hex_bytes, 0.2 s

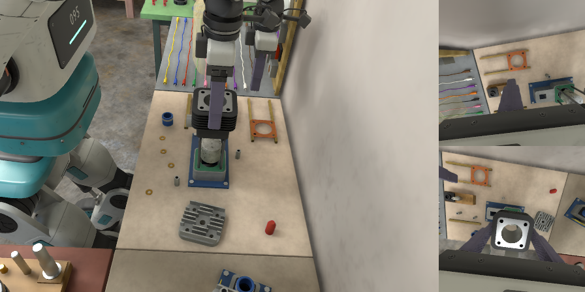R 26 437 555, 0 100 0, -1 0 -100, 93. L 138 505 748, 0 100 0, -2 0 -100, 0. Base. Camera 644, 6 70 71, 100 -8 0

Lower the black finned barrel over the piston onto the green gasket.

80480189F8008008005E0800800800800800800FFF800800800
